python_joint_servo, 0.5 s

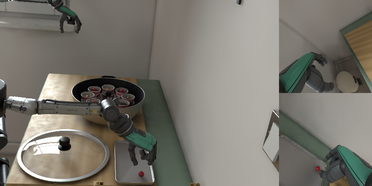R joints 47 80 -43 76 75 -45 13, 547 -590 73, 6 -1 -100, 96 -28 6, 17, tips 15 24 124, 15 69 126, 7 43 74, -9 41 65, -22 39 59. L joints 81 88 -60 107 81 -68 21, 504 416 215, 0 0 -100, -100 1 0, 62, tips 15 -8 125, 24 -86 126, 7 -85 125, -10 -41 66, -21 -39 59. Torso joints 237. Base. Camera 147 -1441 744, 36 83 -42, 93 -35 9
right.servo_j([0.813, 1.394, -0.745, 1.328, 1.313, -0.784, 0.225])
right.gripper.move(0.017)
right.move_thumb(0.015, 0.024, 0.124)
right.move_index(0.015, 0.069, 0.126)
right.move_middle(0.007, 0.043, 0.074)
right.move_ring(-0.009, 0.041, 0.065)
right.move_little(-0.022, 0.039, 0.059)
left.servo_j([1.408, 1.528, -1.052, 1.870, 1.407, -1.178, 0.359])
left.gripper.move(0.062)
left.move_thumb(0.015, -0.008, 0.125)
left.move_index(0.024, -0.086, 0.126)
left.move_middle(0.007, -0.085, 0.125)
left.move_ring(-0.010, -0.041, 0.066)
left.move_little(-0.021, -0.039, 0.059)
torso.move(0.237)
base.move(0.000, 0.000, 0.000)

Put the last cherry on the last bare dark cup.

right.servo_j([0.847, 1.385, -0.852, 1.312, 1.305, -0.711, 0.247])
right.gripper.move(0.016)
right.move_thumb(0.015, 0.026, 0.124)
right.move_index(0.015, 0.067, 0.126)
left.move_thumb(0.015, -0.009, 0.125)
left.move_middle(0.007, -0.084, 0.126)
left.move_ring(-0.010, -0.041, 0.065)
left.move_little(-0.022, -0.039, 0.059)
